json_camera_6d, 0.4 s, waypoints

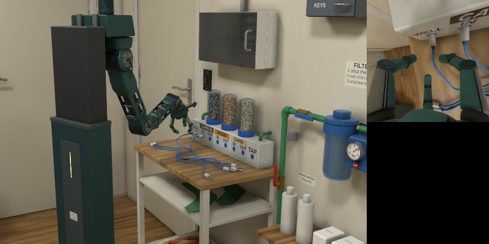R 1 36 2436, 20 79 58, -15 61 -78, 56, tips 0 -36 153, 31 18 153, -31 18 153. Base. Camera 662, 0 -97 -23
{"arm": {"position": [0.001, 0.036, 2.436], "rotation": [0.967, -0.069, -0.246, -0.155, 0.606, -0.780], "gripper": 0.056, "thumb": [0.000, -0.036, 0.153], "index": [0.031, 0.018, 0.153], "middle": [-0.031, 0.018, 0.153]}, "base": [0.000, 0.000, 0.000]}

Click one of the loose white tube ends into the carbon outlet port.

{"arm": {"position": [-0.069, 0.037, 2.405], "rotation": [0.965, -0.196, 0.175, 0.247, 0.451, -0.858], "gripper": 0.058, "thumb": [0.000, -0.037, 0.153], "index": [0.032, 0.019, 0.153], "middle": [-0.031, 0.019, 0.153]}, "base": [0.000, 0.000, 0.000]}
